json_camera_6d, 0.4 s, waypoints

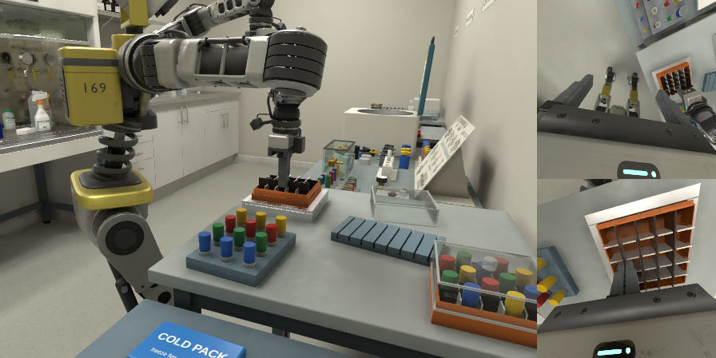R 37 7 911, -3 96 28, 35 -26 90, 1. L -25 -316 1119, -3 96 28, 51 25 -82, 110. Base. Camera 337, 3 -96 -28
{"right": {"position": [0.037, 0.007, 0.911], "rotation": [-0.936, -0.126, 0.329, 0.351, -0.255, 0.901], "gripper": 0.001}, "left": {"position": [-0.025, -0.316, 1.119], "rotation": [0.857, -0.124, 0.500, 0.514, 0.253, -0.819], "gripper": 0.110}, "base": [0.000, 0.000, 0.000]}

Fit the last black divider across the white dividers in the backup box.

{"right": {"position": [0.036, 0.019, 0.914], "rotation": [-0.936, -0.126, 0.328, 0.350, -0.256, 0.901], "gripper": 0.000}, "left": {"position": [-0.025, -0.317, 1.120], "rotation": [0.857, -0.124, 0.500, 0.514, 0.253, -0.820], "gripper": 0.110}, "base": [0.000, 0.000, 0.000]}
